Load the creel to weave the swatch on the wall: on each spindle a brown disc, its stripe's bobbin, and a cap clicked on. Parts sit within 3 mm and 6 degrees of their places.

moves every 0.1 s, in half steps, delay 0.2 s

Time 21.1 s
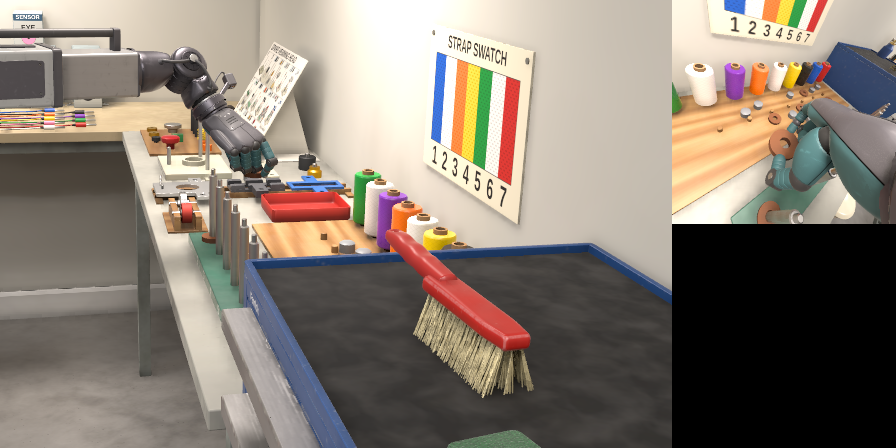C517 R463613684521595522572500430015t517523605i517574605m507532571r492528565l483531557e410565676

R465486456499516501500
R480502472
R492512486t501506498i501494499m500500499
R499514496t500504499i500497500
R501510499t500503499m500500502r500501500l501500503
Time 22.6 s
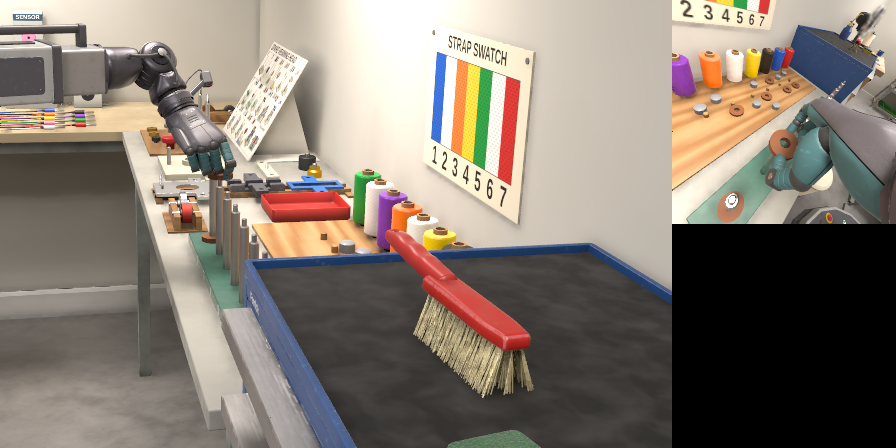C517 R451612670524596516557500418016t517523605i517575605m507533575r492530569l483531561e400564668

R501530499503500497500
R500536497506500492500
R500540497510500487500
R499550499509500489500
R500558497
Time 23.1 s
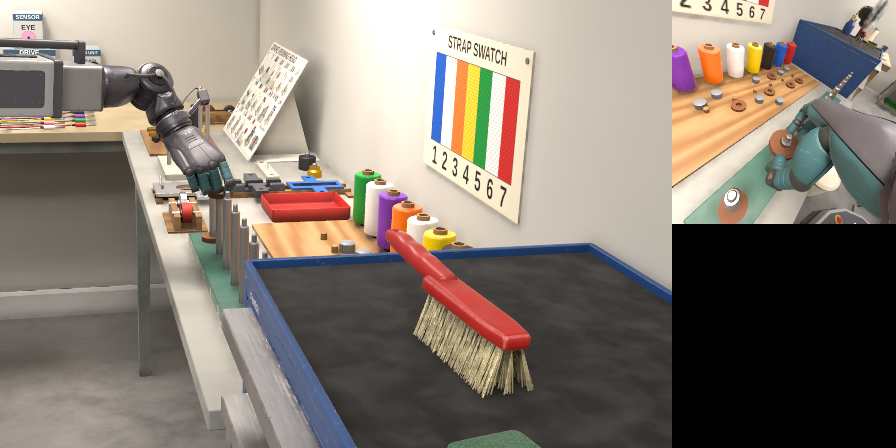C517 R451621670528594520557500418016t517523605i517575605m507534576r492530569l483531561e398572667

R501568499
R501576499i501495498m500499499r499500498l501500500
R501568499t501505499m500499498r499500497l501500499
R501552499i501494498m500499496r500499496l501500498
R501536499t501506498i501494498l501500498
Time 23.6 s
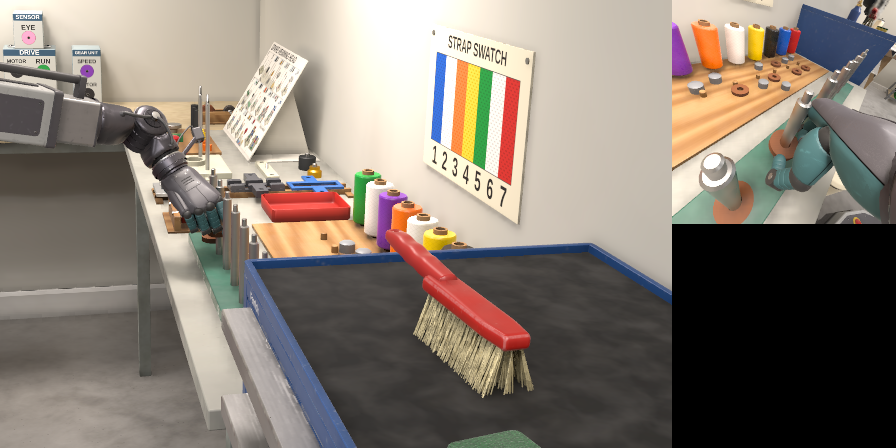C517 R451639670532592522557500418016t517523605i517574605m507533576r492530569l483531561e396587666

R501524499m500500496r500500496l500500498
R501512499t500504499i500497499m500500499l500501500
Rt499503499m500500502r499500499l501501502
Rm500500504r499500501l501500503
Rt500503499r500500502l501500504
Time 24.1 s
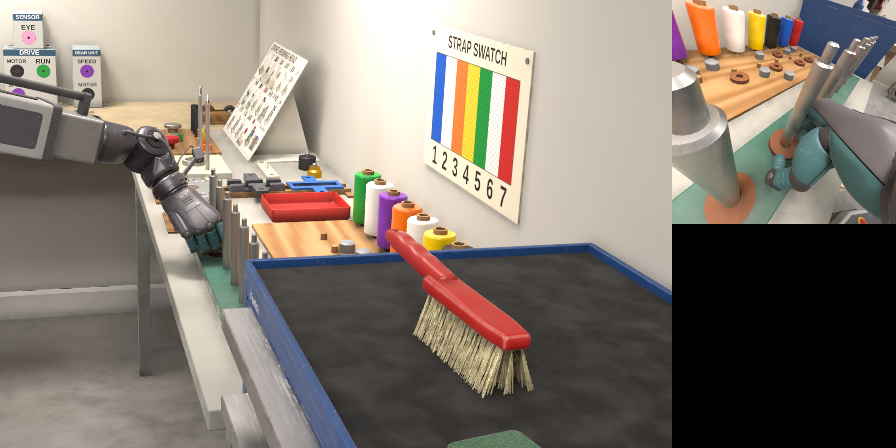C517 R451646670532592522557500418016t518523605i517574605m507533571r492529565l482531558e396595666

Rt500502500i500498500r500500501l501500502
R501498499t500501500i500499500m500500499r500500499l500501500
Rt500499500i500501500m500500498r500500498l500500498
hold
Rt500499500
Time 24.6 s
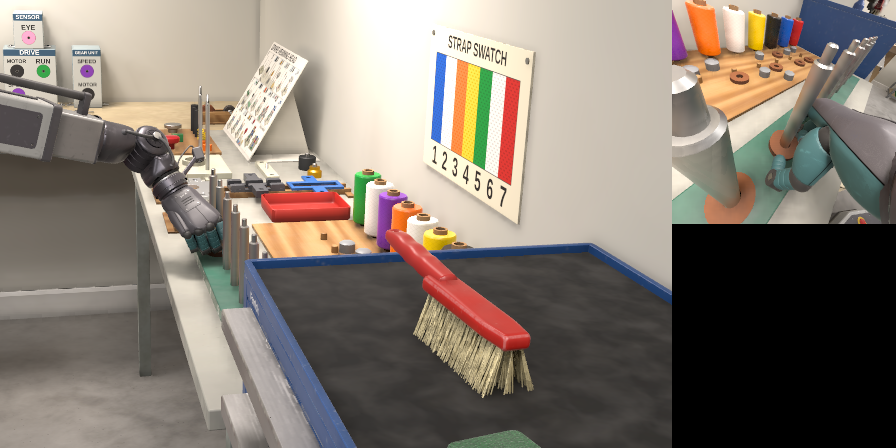C517 R451646670532592522557500418016t517522605i517575605m507533574r492529567l482531560e396594666

Rt500499501i500501500
R501496499t499497502i499503500
R501482499t499493503i499506504m500501504r500500503l500500502
R501462499t499494502i499504503m500502508r500500505l501499505
R501436499i500502502m500502510r500499506l500501508
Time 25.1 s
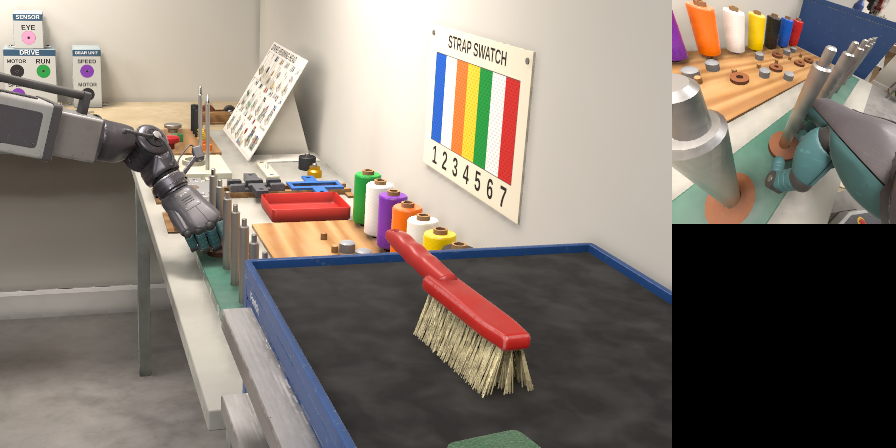C517 R451645670532592522557500418020t517520606i516578605m507533573r492529566l482531558e396594666

R501416499t499499500m499502508r499500506l500501505
R501404499i500500499m499502506r499501503l500501504
R503400500r499501503
R510410499r500501503l500501502
R520424497500502500500m500500501r500501503l500501502
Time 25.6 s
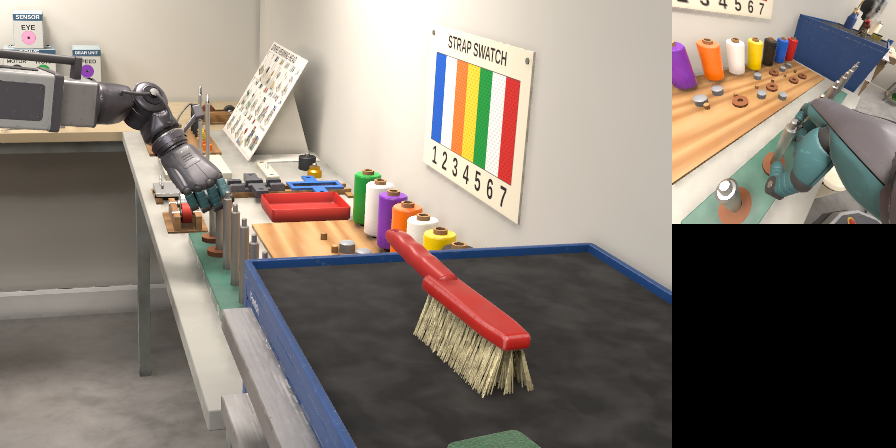C517 R451624670532592522557500418028t515515608i516581608m506536585r491529574l482531566e396578666

R544454496m500500501l500501502
R568484495499502501500r500501502l500501504
R588512492497504503500r500501501
R599530493497504506500l500500502
R601540491499504504500l500500501
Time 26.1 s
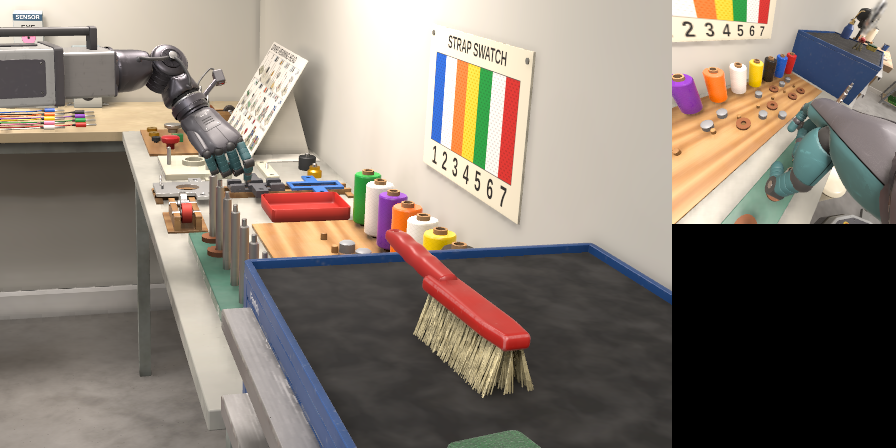C517 R462611669531593521556500417029t515515608i516581607m506536587r491531578l482532569e404565667

R599548493497506503500
R593556492497506503500
R589562491497504503500
R579570492497504503500
R565572495499504504500
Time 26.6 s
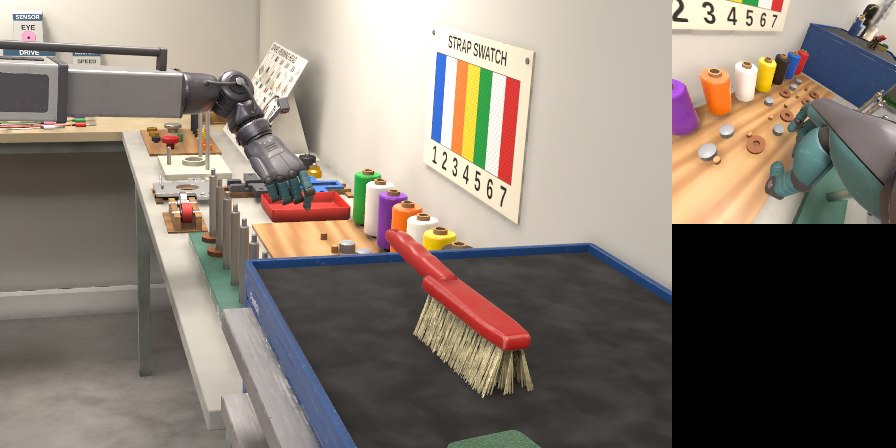C517 R488623667527595517552500415029t515515608i516581607m506536587r491531578l482532570e432574669

R544568496
R523556497499502501500
R509538497
R501522499
R499510499
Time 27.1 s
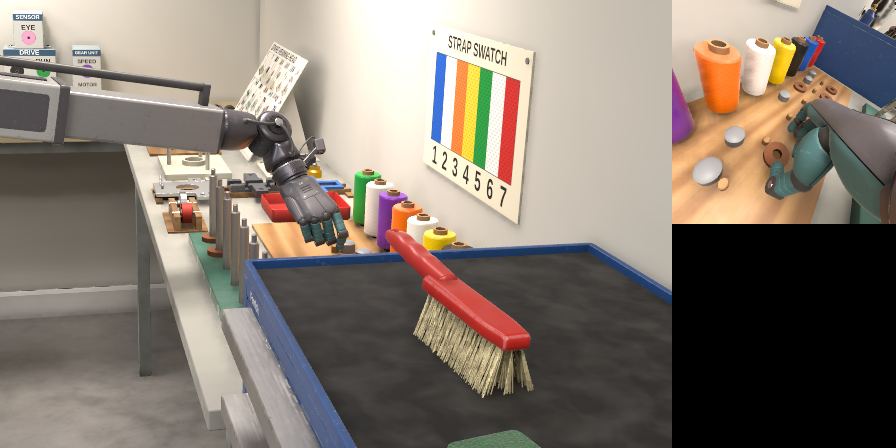C517 R501641666525596515550500413029t515515608i516581607m506536587r491531578l482532570e449589671

hold
hold
R501500499
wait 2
R500512500
R500522500
R501526501
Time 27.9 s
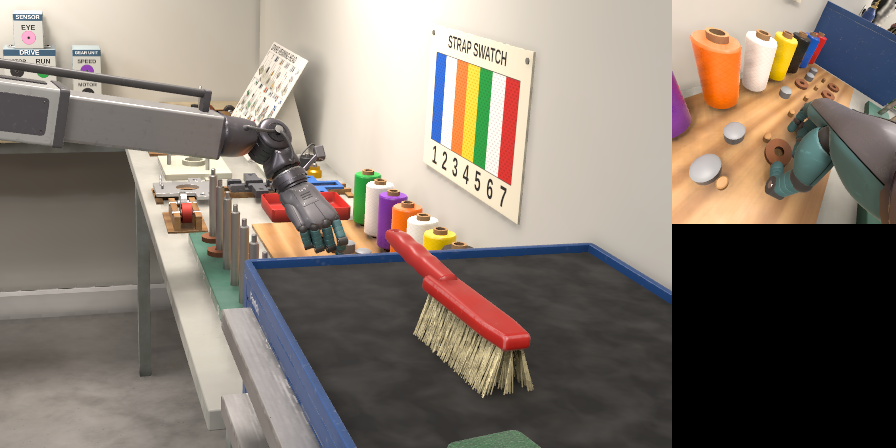C517 R501643666525596515550500413029t515515608i516581607m506536587r491531578l482532570e449591671

R500524500
R500518500
R501512499
hold
hold
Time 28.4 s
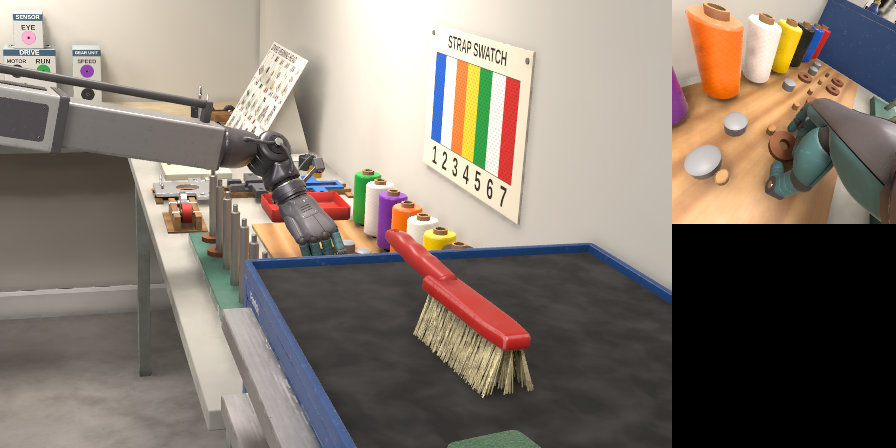C517 R501649666525596515550500413028t515515607i516581607m506536587r491531578l482532570e449597672

Rt501504499i501496498
R501508499t501505498i501495498
Rt501505498i501495498
Rt500505498
Rt500505498i501495500
R501502499t500505499
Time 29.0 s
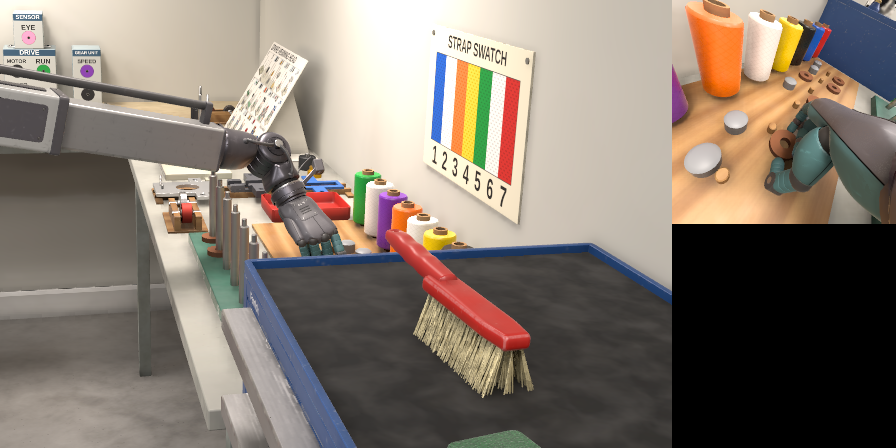C517 R501649667525596515550500413022t517519606i517577605m506536587r491531578l482532570e449597671

R501494499t500501500i500499500
R501486499t500503500i500497499m500500498r500499498l501500499
R499476499t500505499i500494498m501498496r500499496l502499496
R493468496t500503500i500496499m501498496
R479456490t500503499m500498496r500499496l501499496
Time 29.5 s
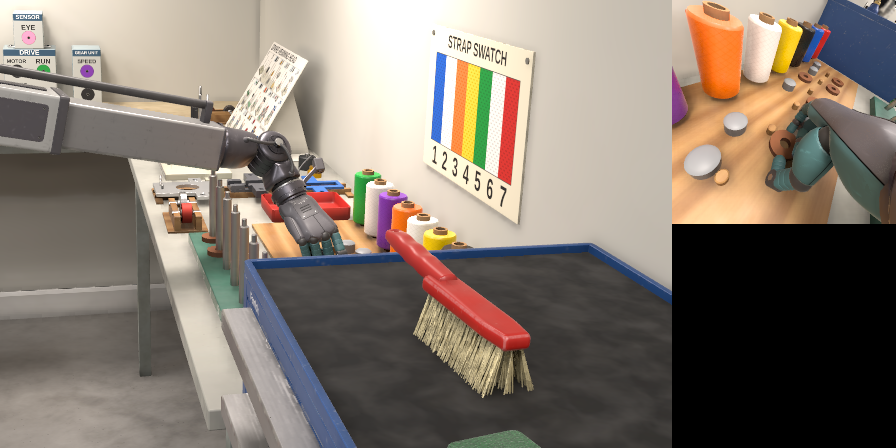C517 R501648666525596514550500413019t517522605i517575605m506536586r491531578l482532570e449596671

R462446484500502500500m500498496r500499496l501499497
R446434480500504500500m500499496r500499496l501500497
R437430475500504500500m500499496r500499496
R432430474500504500500t501504499i501496499r500499496l501500498
R432432474500504500500t501505499m500499496r500499496l500500497
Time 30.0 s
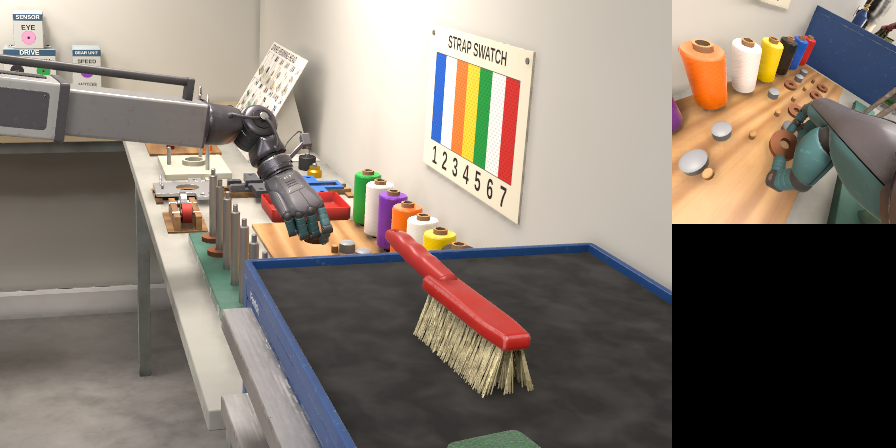C517 R493635663526596514548500412017t517522605i517575605m507533580r492530573l483531564e441584669

R432432474499504501500t501506499i501494498m500499496r500499496l501500497
R431432472499506501500m500499496r500499496l501500497
R430436471t501507498i501493497m500500497r500500496l501500497
R430440471500504500500i501493498m500500497
R437454475500504500500t500507498r500500497
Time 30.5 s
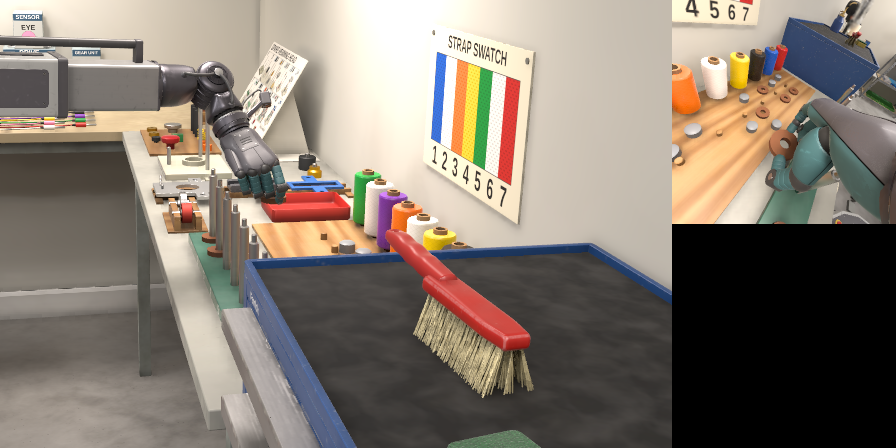C517 R473616656526596513545500411016t517522605i517574605m507532574r492528568l483531560e422568662

R448472478m500501498r500500497
R466494486500502503500
R482514493t501506498i501494498m500500498
R494520497t500504499i500497499m501500500r499501498
R500516497t500503499m500500502r499501500l500500502
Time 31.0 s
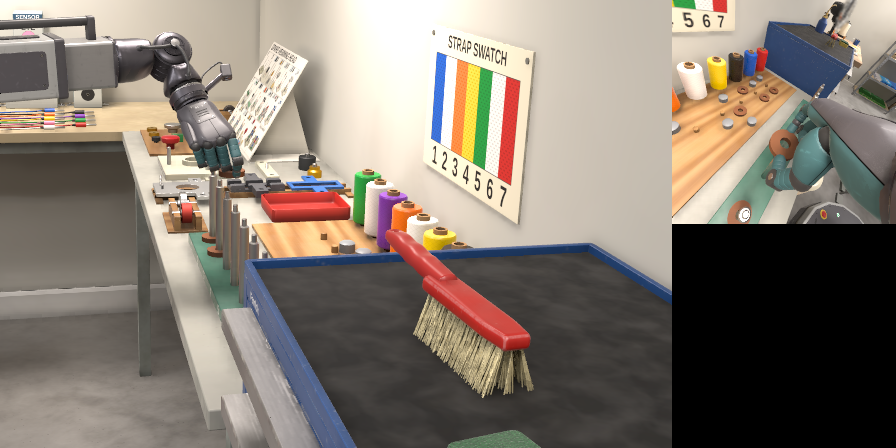C517 R457605650527596512542500409016t517522605i517574605m507533571r492528565l483531557e407560657

R501510499t500503499m500501504r499501501l500500504
Rm500501505r500501502
Rl501500504
hold
hold
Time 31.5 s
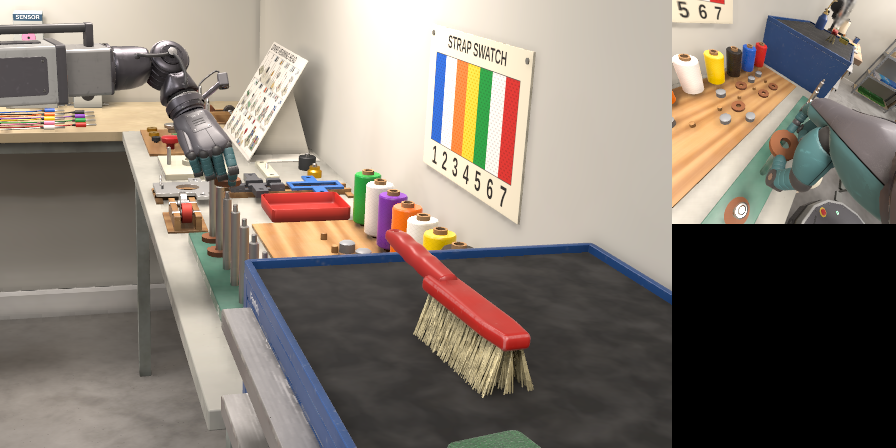C517 R456609650526596512542500409016t517522605i517575605m507533574r492529567l483531559e406562656

R503510497
R504522499
R503526500
R501526499
R501528499501500499500
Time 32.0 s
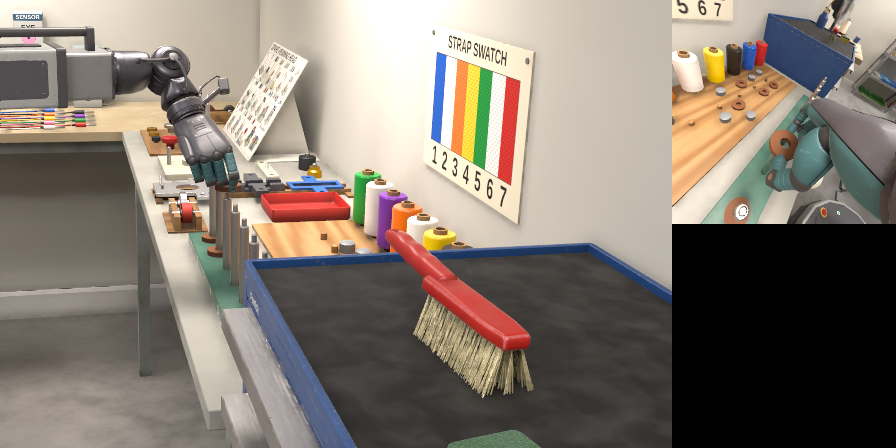C517 R457612650526596512542500409017t517522605i517575605m507533575r492530568l483530561e406564656

R501530499501500496500
R499536499504500490500
R499542499507500485500
R500550497506500489500
R501558499503500494500m500500501r499500500
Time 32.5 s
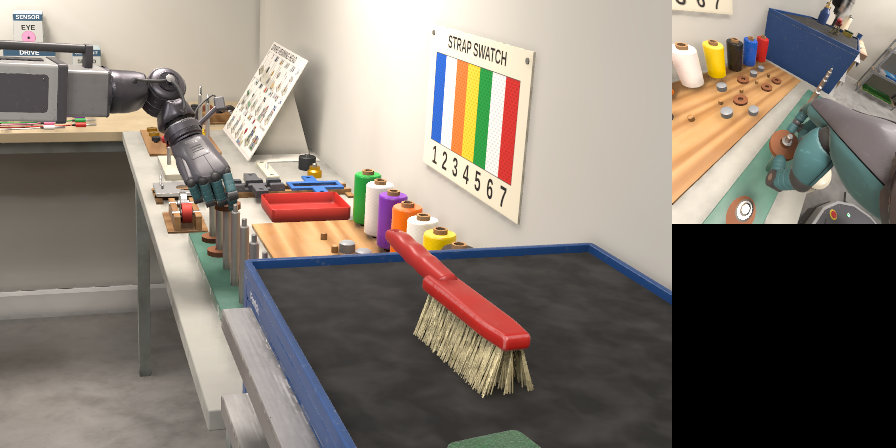C517 R456621650532594514542500409017t517522605i517575605m507533575r492530568l483530561e404572656

R501570499
R501576499t501504499i501496499m500499500r499500498
R501566499t501505499i501495499m500499498r500500497l501501499
R501552499t501506499i501494499m500499496r500500496l501501498
R501536499i501494498r500500496l501500498
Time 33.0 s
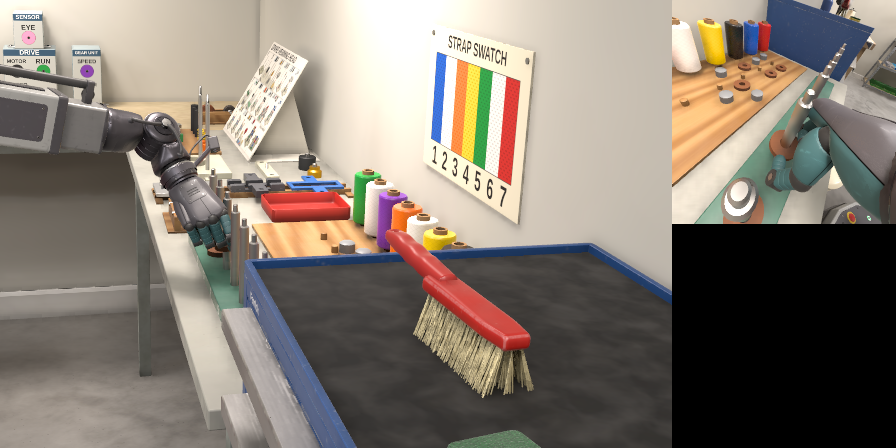C517 R457639650536592516542500409016t517522605i517575605m507533576r492530569l483530561e402587655

R501524499m500500497r500500496l500500498
R501512499t500505499i500495499m500500497
Rt500503499i500498499m500501500l501500501
Rm500500502r500500501l501500503
Ri500497499m500500504l501500504
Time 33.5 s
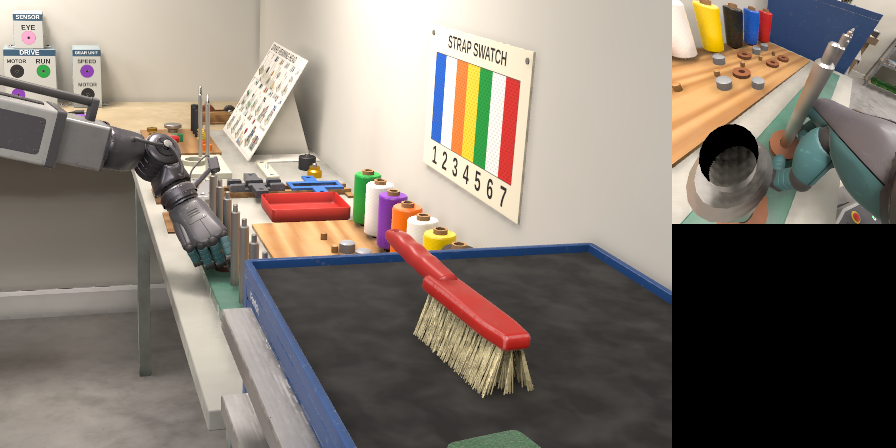C517 R457646650536592516542500409016t517522605i517574605m507532571r492529565l482531557e403595655

Rt500502499i500497499m500500502l501500502
R500498500t500501500i500499500m500500499r500500499l500500499
Rt500500501i500501500m500500497r500500498
R501498499t500499501
Ri500501500m500500499
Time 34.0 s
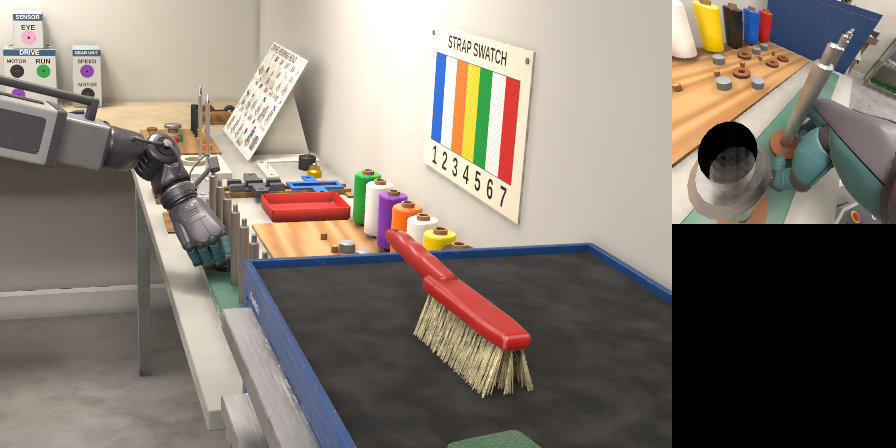C517 R456646650536592516542500409017t517522605i517575605m507533573r492529566l483531559e403594655

Rt500499500i500501500
R501498499t499497501i499503500
R501484499t499494502i499505503m500501505r500500503l500500502
R501464499i499503502m499502509r499501507l501499505
R503440500m499502511r499501506l500501509
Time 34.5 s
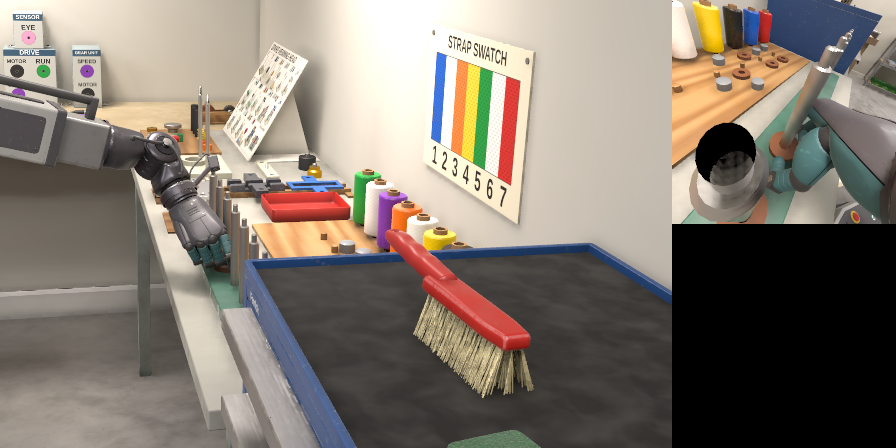C517 R456645650536592516542500409021t517519606i516578605m507533572r492529565l482531558e403594655

R501420499t499499500m499502509r499501505l500501505
R501406499m500502506r500501503l500501503
R503400500m500502504r500501503l500501502
R506400500500502500500r500501503l500501502
R511410497499504501500l500501502
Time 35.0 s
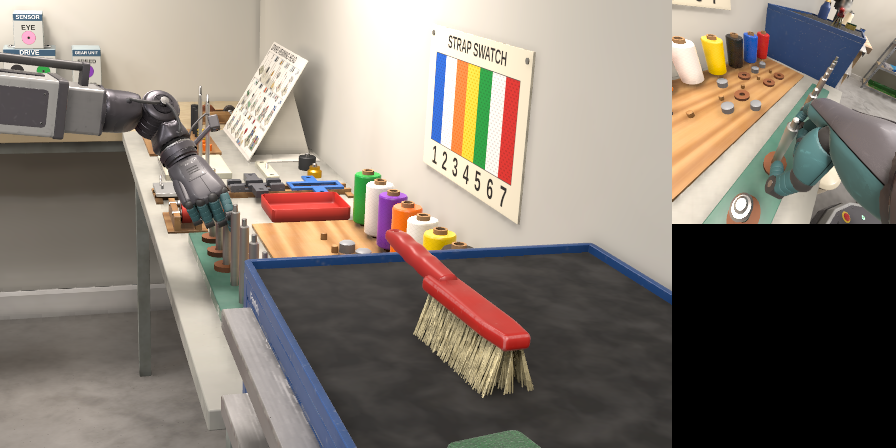C517 R456625650535592516542500409027t516515607i516580607m506536585r492531574l482531565e402579654

R530432490500508503500r500500503l500501505
R548460484499512504500
R570492479499514507500l500501502
R582520475499516507500l500500501
R588542475499518507500
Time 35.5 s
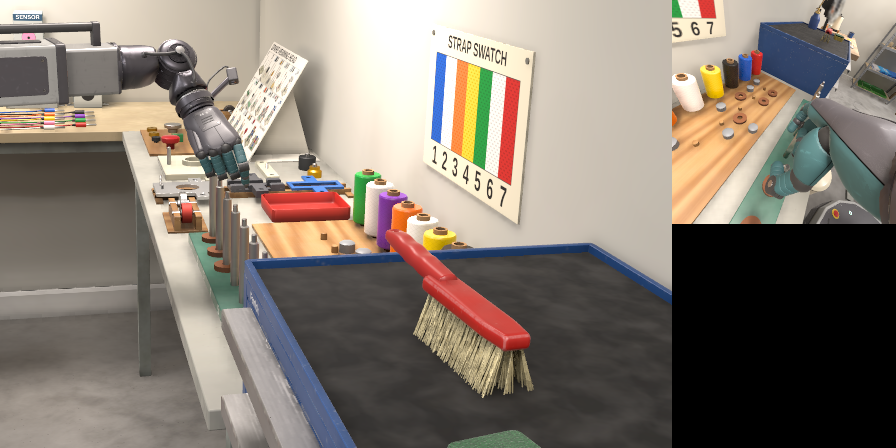C517 R464606648534593513535500406028t515515607i516580607m506537586r492531578l482532570e409562655

R587552474497520506500
R581558474497520506500
R579560475499520507500
R579562475499520507500
R578562477499518507500
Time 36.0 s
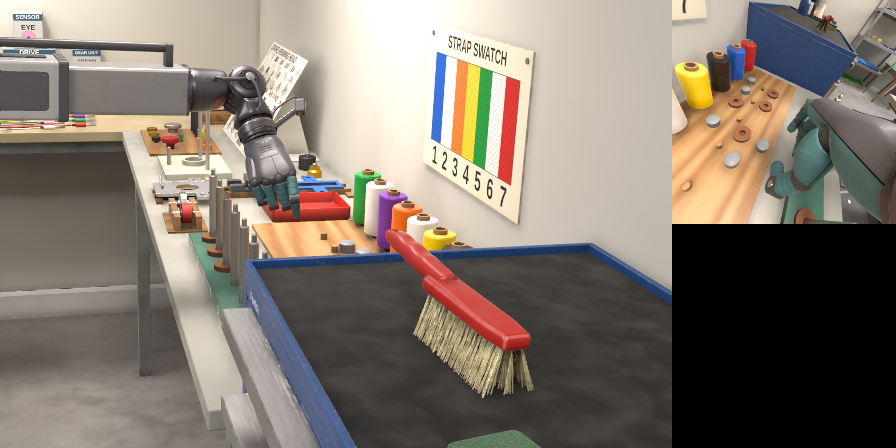C517 R487620641529596506518501402028t515515607i516580607m506537586r492531579l482532570e438570656

R574562478499518507500
R567560479500516506500
R551552484500510503500
R533540488499506501500
R514528494
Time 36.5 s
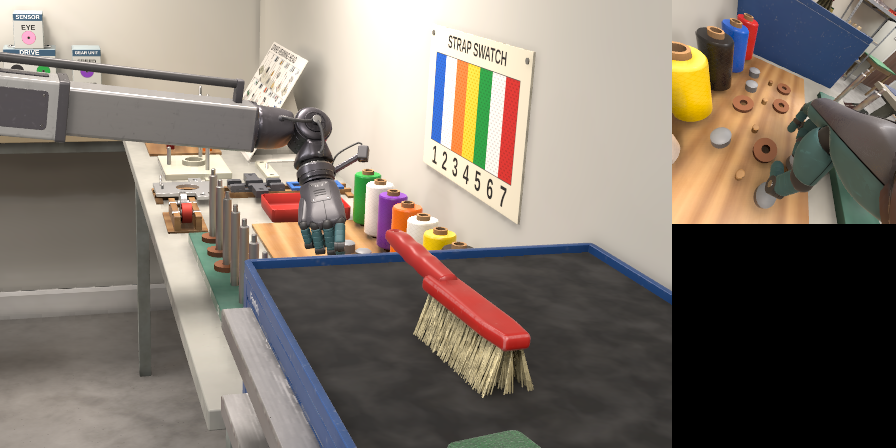C517 R507637635523597501501501400028t515515607i516580607m506537586r492531579l482532570e466584655

R504516499
R500508500
R500504500
R500502500
hold
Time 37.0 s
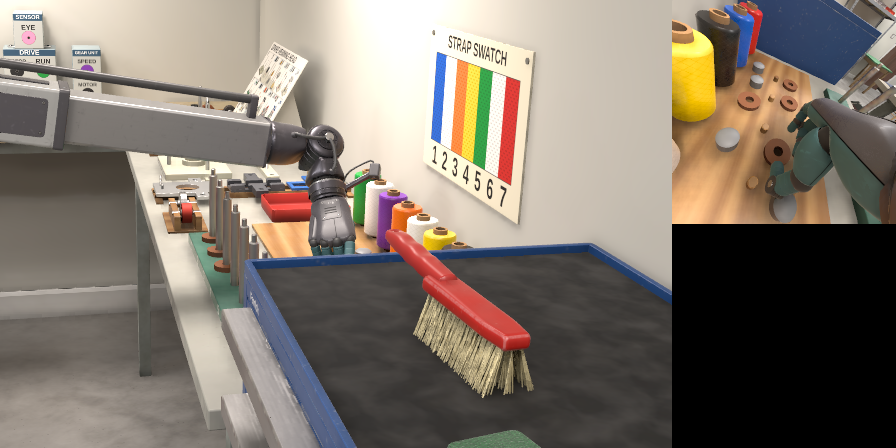C517 R510642634522597500499500400028t515515607i516580607m506537586r492531579l482532570e471590655

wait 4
R499500499
hold
R500500500
hold
R501502499
R501512499
R500522500
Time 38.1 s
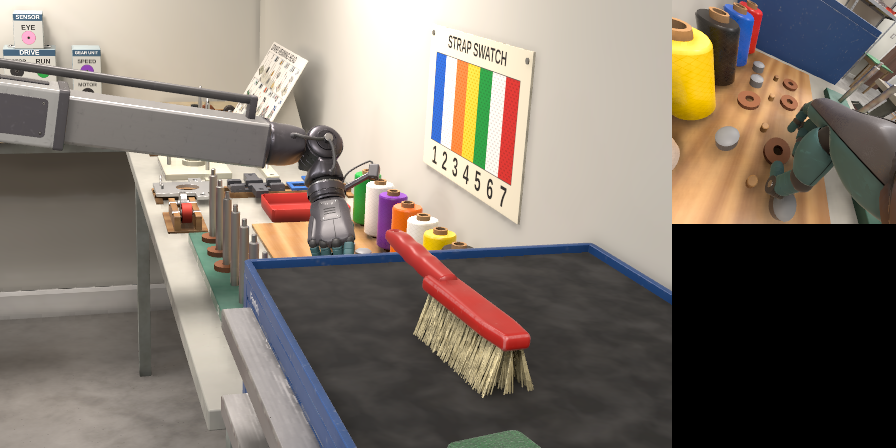C517 R509643634523597500500500400028t515515607i516580607m506537586r492531579l482532570e471591655

R500526500
R501524499
R501518499
R500512500
hold
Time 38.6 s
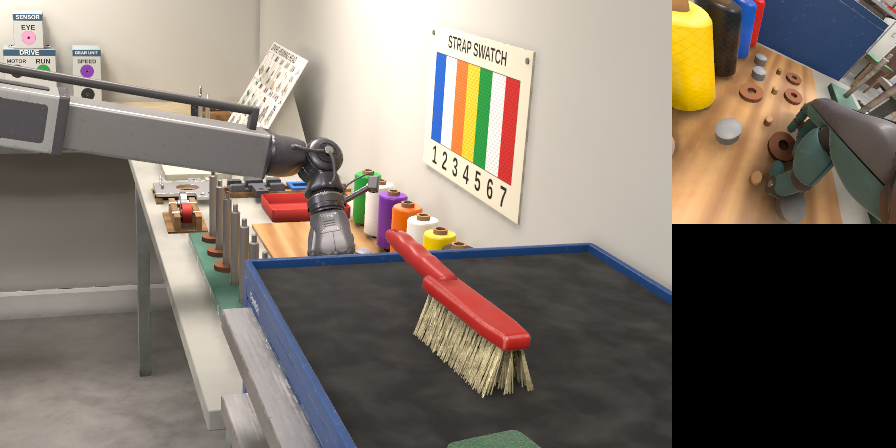C517 R509648634523597500500500400028t515515607i516580607m506537586r492531579l482532570e471595655

Rt500499500
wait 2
R501506499t501503499i501497498
Rt501505498i501495498
hold
Rt500504498i500496500
Rt499501500i500499500
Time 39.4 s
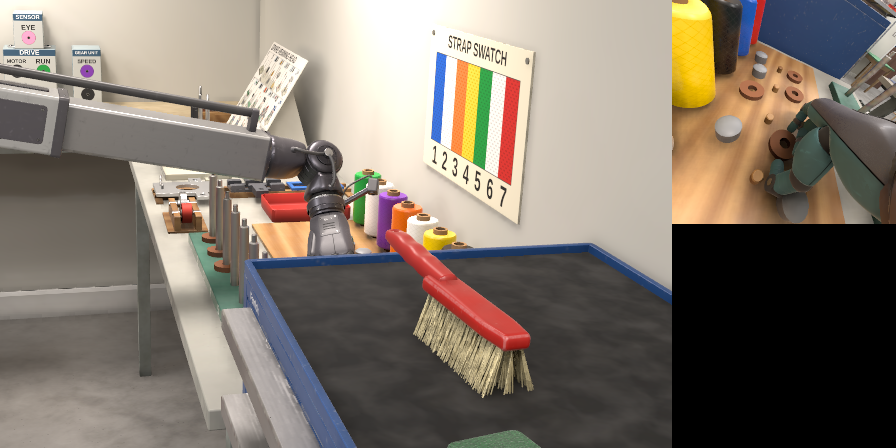C517 R509649634523597500500500400024t517518606i516578606m506537586r492531579l482532570e471596655

Rt499503500i500497499m500499499r500500498l501500499
R500494500t500505499i501494498m500498496r500499496l501499497
R500484500t500507499i501492498l502499496
R499476499i501493498m500498496r500499496l502499496
R492468497500498500500t501507498i501493498m500498496r500499496l502499496
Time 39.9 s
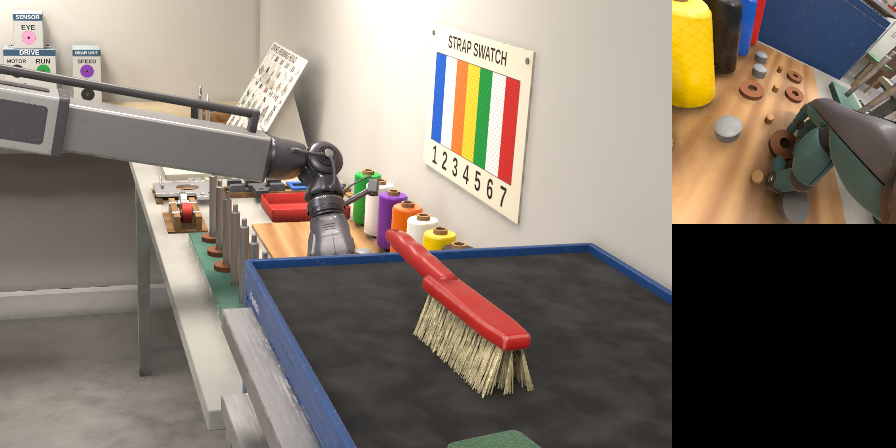C517 R509649634523597500499500400020t516521605i517576605m506536585r492531577l482532569e471596655

R475456497500494500500t501505499i501495499m500499496r500499496l501499496
R458444497500492500500t501503499i501497499m501499496r500499496l501499496
R442436495500488500500i500497499m501499496r500499496l500500498
R434430492500484500500m500500497r500499496l500501499
R428430492500482500500i500496499r500500497
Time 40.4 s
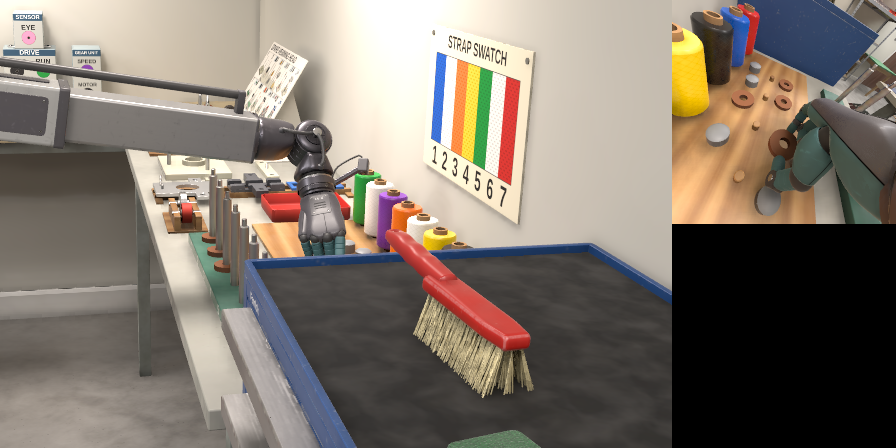C517 R504639633523597501503500400018t517521605i517575605m506533579r492530572l484530563e464587654

R427432494500482500500t500504499i501495499m500500498r500500497l500501500
R427434494500484500500t500505499m500500498r500500497l500500499
R427434494499484501500t500506498i501494498m500500497r500500496l501500498
R425436492499484501500i501493498m500500496r500500496l501500498
R424440494501484501500t501507499r500500496l501500498
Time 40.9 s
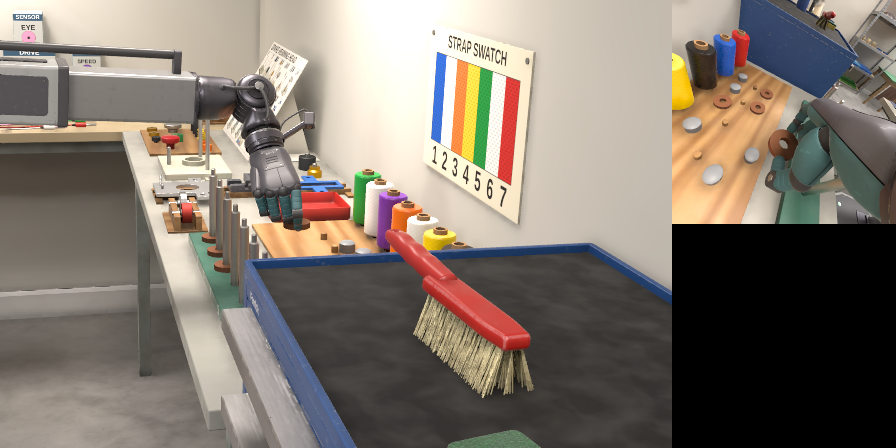C517 R484619632523597505519500402018t517521605i517575605m507533575r492529569l483531560e440570649

R432454494501486501500
R443470494500490500500m500500499r499500497
R462496495500494500500
R480514497t501506498i501494498m500500499
R493520499t500504499i500496499
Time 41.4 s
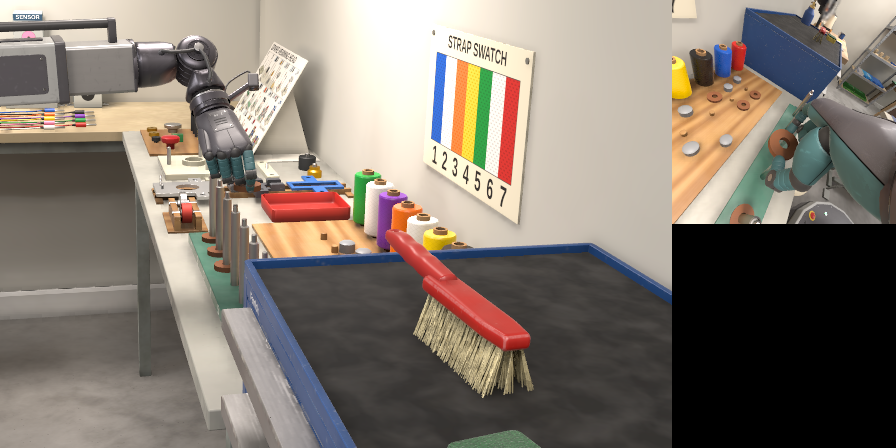C517 R464605631522597508533500405017t517521605i517575605m507533571r492529565l483531557e417558644

R500516500t500503499i500497499m500500502r500501500l500500503
R501510499m500500504r500501501l500500504
R501506499m500500505r500501502
Rl501501503
hold
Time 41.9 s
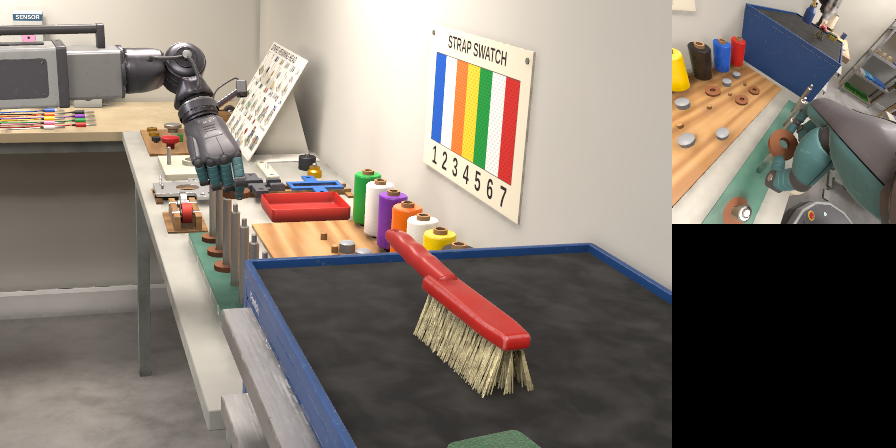C517 R461609630522597508534500406018t517521605i517575605m507533572r492529566l483531558e414561643

hold
R501510499
R501520499
R500524500
R500526500
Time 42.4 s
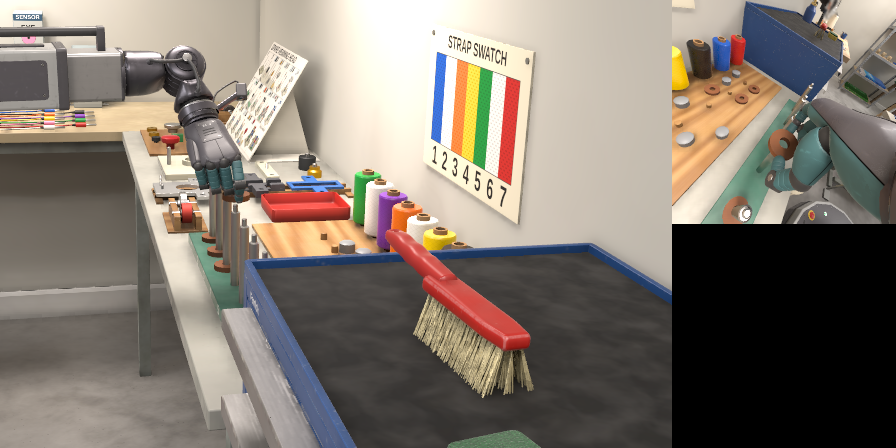C517 R461611630522597508534500406018t517521605i517575605m507533575r492530568l483531561e414562643

R501528499
R501526499500500497500
R499528499506500489500
R499528499507500482500
R500528497506500480500
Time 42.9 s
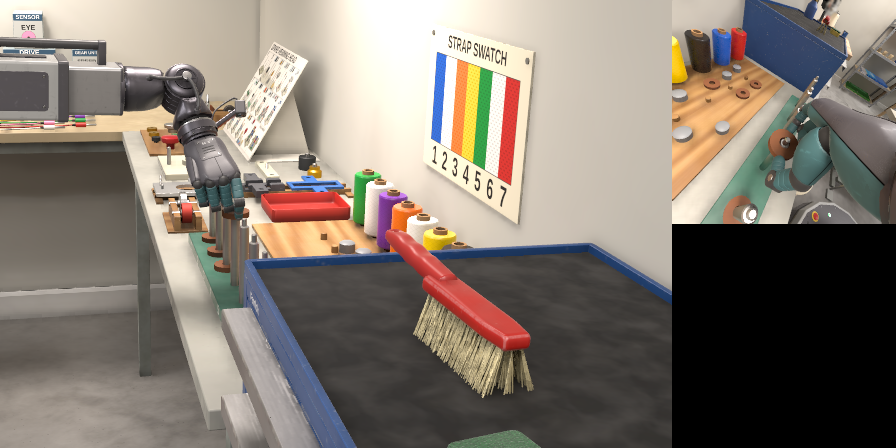C517 R461618630524597508534500406018t517521605i517575605m507533575r492530568l483531561e414568643

R499530499506500483500
R499538499504500490500
R501552499m500500501r499500500l501500502
R501566499
R500574500
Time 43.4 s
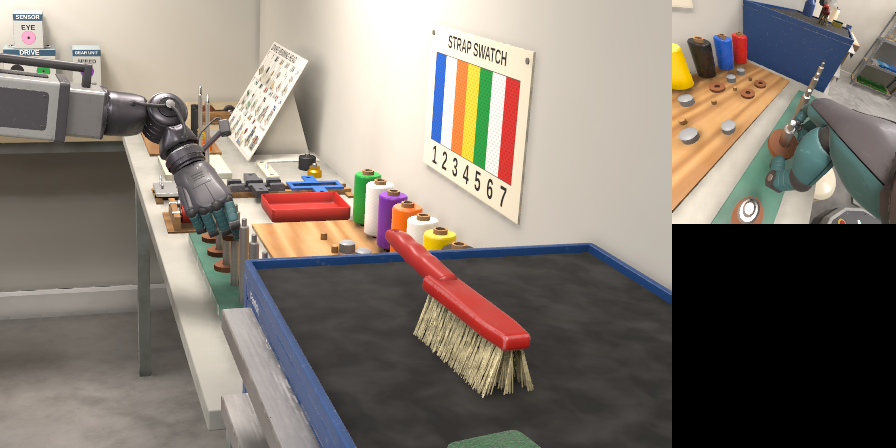C517 R461627630537592513534500406018t517521605i517575605m507533575r492530568l483531561e407578641

R500564500t500504499i501495499m500500499r500499498l501500500
R501550499t500505499m500500498r500499496l501500499
R501534499i501494498m500500496l501500498
R501524499t500503500i500496499
R501512499i500497499m500500499l501500501
